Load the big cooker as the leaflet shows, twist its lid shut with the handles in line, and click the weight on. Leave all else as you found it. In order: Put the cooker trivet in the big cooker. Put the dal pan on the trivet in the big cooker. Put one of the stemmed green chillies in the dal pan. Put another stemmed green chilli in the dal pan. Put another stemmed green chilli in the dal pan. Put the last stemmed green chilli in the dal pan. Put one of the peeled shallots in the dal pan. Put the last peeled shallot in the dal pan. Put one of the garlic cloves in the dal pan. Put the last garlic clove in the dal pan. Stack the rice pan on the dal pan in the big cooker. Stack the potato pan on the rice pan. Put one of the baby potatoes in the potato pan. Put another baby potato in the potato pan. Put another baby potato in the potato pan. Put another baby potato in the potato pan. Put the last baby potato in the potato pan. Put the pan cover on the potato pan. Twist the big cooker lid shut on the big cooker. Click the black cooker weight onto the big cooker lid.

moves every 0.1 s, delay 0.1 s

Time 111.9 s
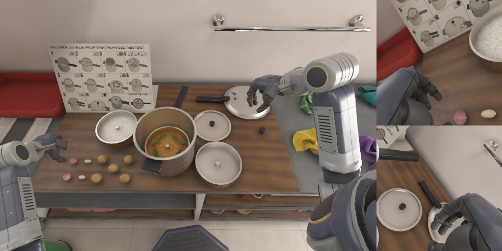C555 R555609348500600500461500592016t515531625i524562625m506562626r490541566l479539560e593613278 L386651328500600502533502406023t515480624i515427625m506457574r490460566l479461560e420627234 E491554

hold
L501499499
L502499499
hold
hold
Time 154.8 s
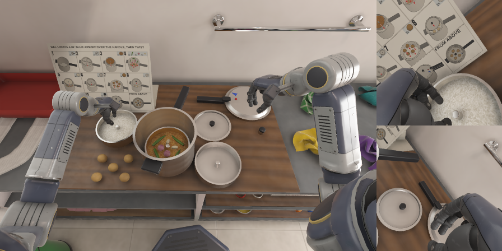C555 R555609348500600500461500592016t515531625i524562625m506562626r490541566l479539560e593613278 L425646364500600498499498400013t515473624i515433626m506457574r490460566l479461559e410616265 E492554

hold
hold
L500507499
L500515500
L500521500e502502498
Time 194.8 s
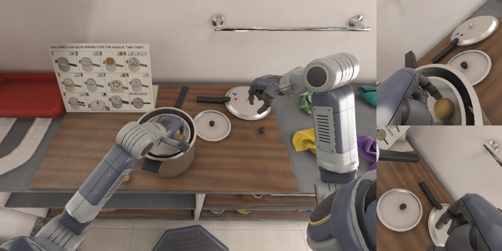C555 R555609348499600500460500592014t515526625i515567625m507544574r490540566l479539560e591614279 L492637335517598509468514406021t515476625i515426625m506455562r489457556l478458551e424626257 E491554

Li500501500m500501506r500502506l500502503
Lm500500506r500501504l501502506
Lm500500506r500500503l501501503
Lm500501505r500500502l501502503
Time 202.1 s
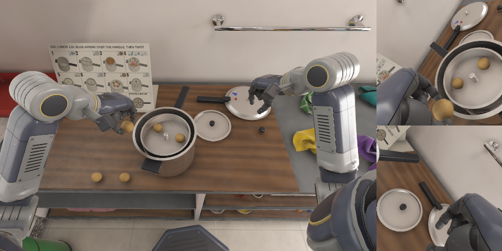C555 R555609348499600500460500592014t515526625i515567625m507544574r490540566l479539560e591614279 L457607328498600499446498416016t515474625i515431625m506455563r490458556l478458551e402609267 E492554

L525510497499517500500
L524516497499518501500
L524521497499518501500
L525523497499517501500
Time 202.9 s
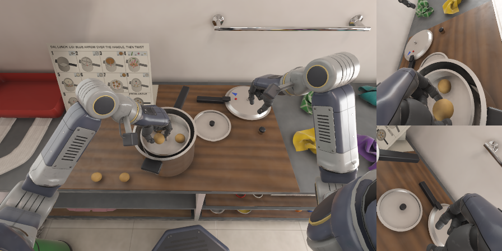C555 R555609348499600500460500592014t515526625i515567625m507544574r490540566l479539560e591614279 L479623326494600497411493454016t515474625i515431625m506455563r490458556l478458551e409611273 E492554

L511527498500508500500
L504524498500503500500
L500517499
L499511499t501493499i501507499r499499500
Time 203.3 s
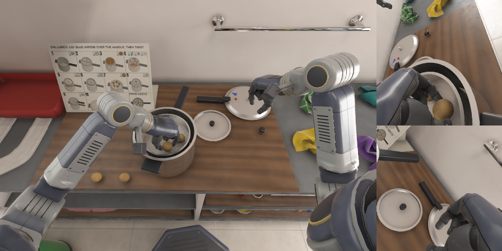C555 R555609348499600500460500592014t515526625i515567625m507544574r490540566l479539560e591614279 L483635326494600497407493463016t515474625i515431625m506455563r490458556l478458551e412614271 E491554

L499506499t500498500i500502500r500499500
Lt500501500i500499500r500501500
Lt500502500i500498500r500501500
Lt500503500i500497500
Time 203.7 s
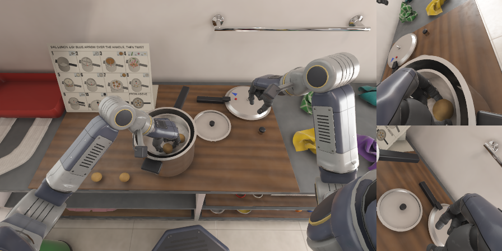C555 R555609348499600500460500592014t515526625i515567625m507544574r490540566l479539560e591614279 L483637326494600497407493463018t515475625i515430626m506455563r490458556l478458551e412615269 E491554

Lt500503500i500496500
Lt500504500i500498500m500500502r500500501l500501501
Lm500501506r500502503l501503503
Lr500501506l500501504
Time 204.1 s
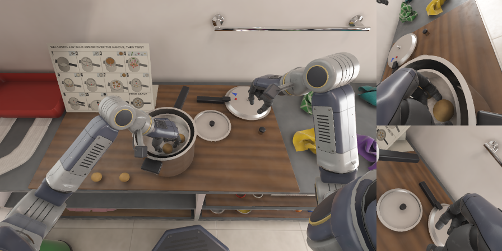C555 R555609348499600500460500592014t515526625i515567625m507544574r490540566l479539560e591614279 L483637326494600497407493463023t515479625i515426626m506456564r490459557l478458551e412615269 E491554

Lm500500506r500501504l501502504
Lm500500506r500500503l501501506
Lr500500502l501501504
Lr500500502l500500504
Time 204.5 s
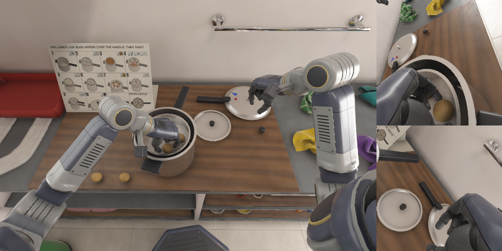C555 R555609348499600500460500592014t515526625i515567625m507544574r490540566l479539560e591614279 L483637326494600497407493463023t515480625i515427626m506456572r490460562l479461557e412615269 E491554

Lr500500502
Lm500500501r500500502l500500501
L500498499r500500502
L500489499r500500502
L499479499t500503500i500497500
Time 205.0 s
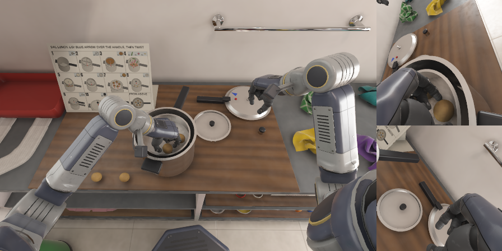C555 R555609348499600500460500592014t515526625i515567625m507544574r490540566l479539560e591614279 L483636326494600497407493463023t515480625i515427626m506457574r490460565l479461560e412615269 E491554

L497468498500499500500t500504500i500496500
L495460497500497500500
L488455496500493500500e489481515
L480454494500489499500e486481511
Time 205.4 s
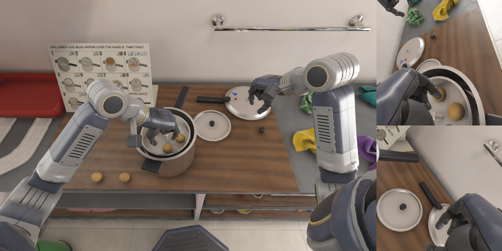C555 R555609348499600500460500592014t515526625i515567625m507544574r490540566l479539560e591614279 L481621325494600497409493460029t515483625i515423626m506457574r490460566l479461560e411610275 E492554

L474455493501486499500
L472458493501485499500
L471467493500484499500
L470478492500483499500e480487491
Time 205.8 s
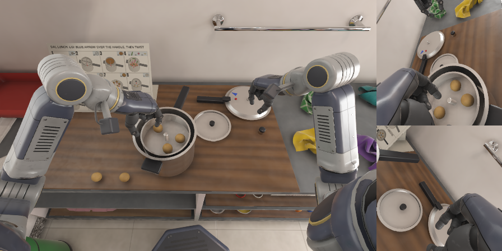C555 R555609348499600500460500592014t515526625i515567625m507544574r490540566l479539560e591614279 L470603323496600498419496442029t515484625i515423626m506457574r490460566l479461560e405603279 E492554

L469491492500482500500e476491481
L469502492500482500500e483502475
L470512492501483499500e492515468
L470520492501483500500
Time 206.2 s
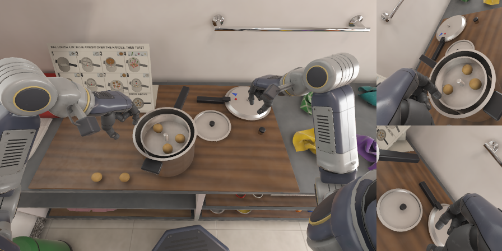C555 R555609348499600500460500592014t515526625i515567625m507544574r490540566l479539560e591614279 L457601320498600497438497422029t515484625i515423626m506457574r490460566l479461560e397601271 E492554

L470527492501483500500
L470531492501483500500
L470535492501483500500
L469537492501482500500
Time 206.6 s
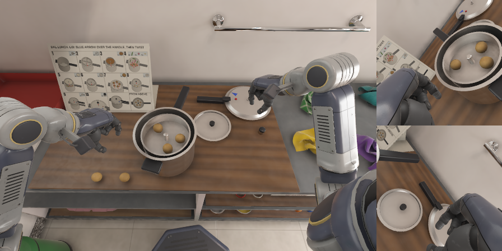C555 R555609348499600500460500592014t515526625i515567625m507544574r490540566l479539560e591614279 L444613317499600498460498408029t515484625i515423626m506457574r490460566l479461560e399613252 E491554

L469538492501482500500
L471537492501483500500
L477529494501487501500
L483521495501491501500e545513488
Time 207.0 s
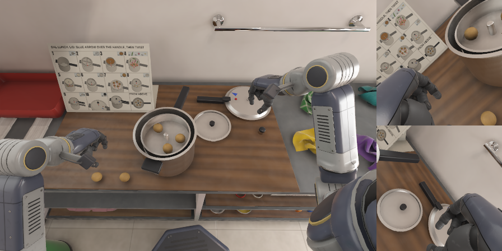C555 R555609348499600500460500592014t515526625i515567625m507544574r490540566l479539560e591614279 L431629314501600500485500401029t515484625i515423626m506457574r490460566l479461560e418627232 E492554

L486518496500492500500e545511495
L486518496500492500500e562509506
L485515497501492501500e581505524
L487514497501492501500e575498529
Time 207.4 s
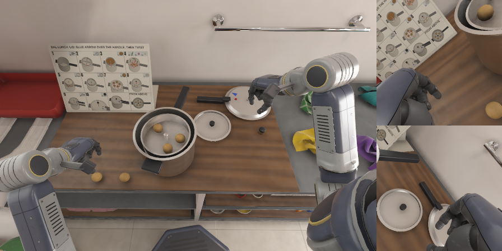C555 R555609348500600500460500592014t515526625i515567625m507544574r490540566l479539560e591614279 L425637313500600501497501400029t515484625i515423626m506457574r490460566l479461560e442632230 E492554

L489517495500492500500e548494517
L488518495500493500500e526494504
L485518495500492500500e516496499
L484519495500492500500e512496498
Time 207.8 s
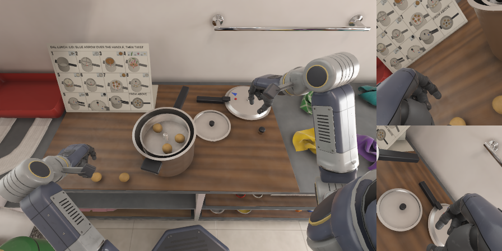C555 R555609348499600500460500592014t515526625i515567625m507544574r490540566l479539560e591614279 L419644312500600501508501400029t515484625i515423626m506457574r490460566l479461560e464630237 E491554

L488514496501493500500e509498497
L495506498
L499501499
hold
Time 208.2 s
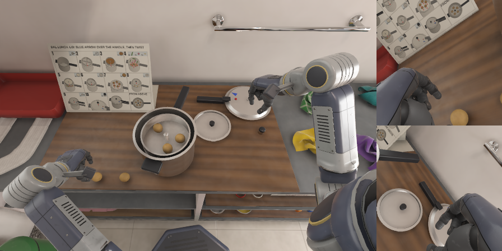C555 R555609348499600500460500592014t515526625i515567625m507544574r490540566l479539560e591614279 L415649311500600502516502401029t515484625i515423626m506457574r490460566l479461560e469629237 E492554

hold
L500507499e502500497
L500515499e505499495
L500522499
L499524499
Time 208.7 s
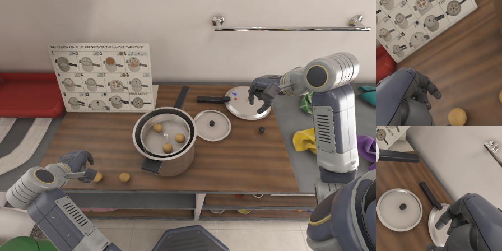C555 R555609348499600500460500592014t515526625i515567625m507544574r490540566l479539560e591614279 L415652311500600502516502401029t515484625i515423626m506457574r490460566l479461560e470629236 E492554

L500521499
L500516499500500501500
L499512499
L499509499
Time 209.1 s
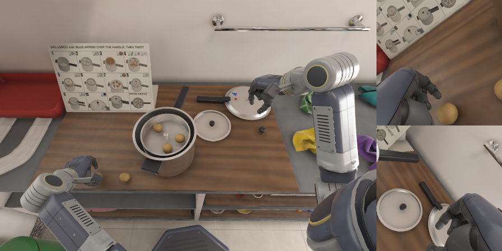C555 R555609348499600500460500592014t515526625i515567625m507544574r490540566l479539560e591614279 L415662311500600502516502401029t515484625i515423626m506457574r490460566l479461560e474627236 E491554

L500505499
hold
hold
Lt501494500i500505500
Lt501493500
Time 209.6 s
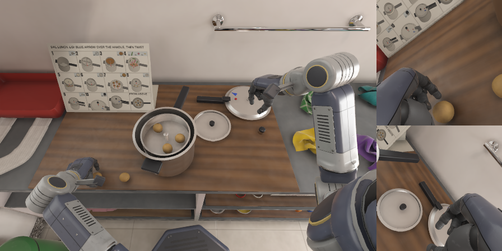C555 R555609348499600500460500592014t515526625i515567625m507544574r490540566l479539560e591614279 L415664311499600502516502401029t515484625i515423626m506457574r490460566l479461560e475627236 E491554

Lt500493500i500506500
Lt500494500i500506500
Lt500495500i500506500
Lt500495500i500506500
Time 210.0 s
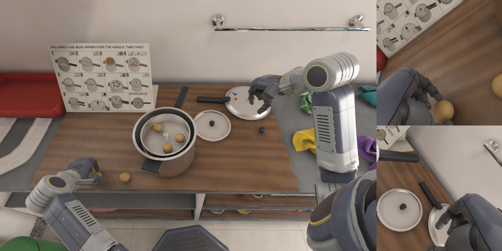C555 R555609348499600500460500592014t515526625i515567625m507544574r490540566l479539560e591614279 L415664311499600502516502401019t515476625i515429626m506457574r490460566l479461560e475627236 E491554

Lt500497499i500503499
Lt500493498i501507498m500500498r500500498l500500498
L499499499t500491497i501509497m500500497r500500497l501500497
L499492499i501509498
L499483499t501490498i501509498m500500497r500500497l501499497
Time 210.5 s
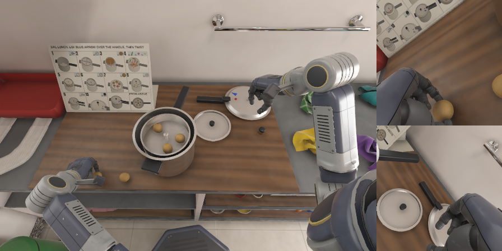C555 R555609348499600500460500592014t515526625i515567625m507544574r490540566l479539560e591614279 L415664311499600502516502401016t515475624i515431625m506456573r490460564l479461558e475627236 E491554

L500474499m500500497r500500497e489504500
L500467499t501491498m500500497l500500498e483506500
L500468499m500500497r500500497l500500498e479507499
L500474499e478506498
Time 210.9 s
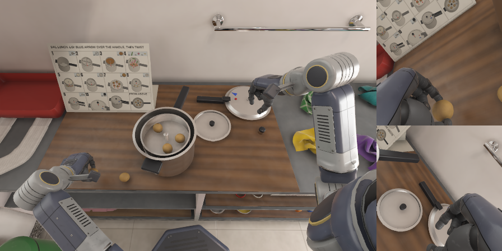C555 R555609348499600500460500592014t515526625i515567625m507544574r490540566l479539560e591614279 L415654311499600502516502401015t515474624i515431625m507456569r490460561l479460555e470628235 E492554

L500486499m500500497r500499497l500499498e485503498
L499495499e493501499
Lm500500497l500499498
Lr499499498
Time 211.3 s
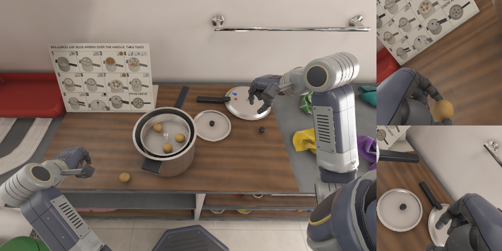C555 R555609348499600500460500592014t515526625i515567625m507544574r490540566l479539560e591614279 L415647311499600502516502401015t515474624i515431625m507456566r490459558l479460553e464630235 E492554

L501499499
L504489501500503500500m500499499l500499499
L508477504500507501500r500498499
L512465505499511501500
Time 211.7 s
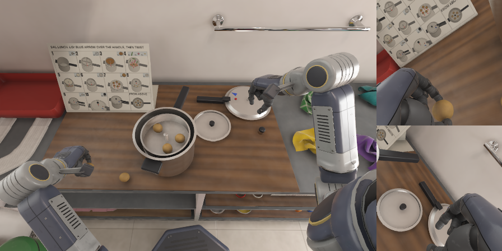C555 R555609348499600500460500592014t515526625i515567625m507544574r490540566l479539560e591614279 L416643312499600502513502401016t515474624i515432625m507456563r490459556l478459551e462631234 E491554

L515458506499513501500
L516455507499514501500
L518452508500515501500
L520451509500516502500
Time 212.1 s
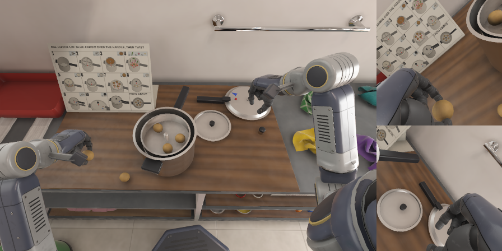C555 R555609348499600500460500592014t515526625i515567625m507544574r490540566l479539560e591614279 L423625315497600501493500400016t515474624i515432625m507455563r490457556l478458551e427630233 E491554

L521452510500517502500
L522458511500517502500
L523466510500518502500e469467538
L523475510500518502500e478472531
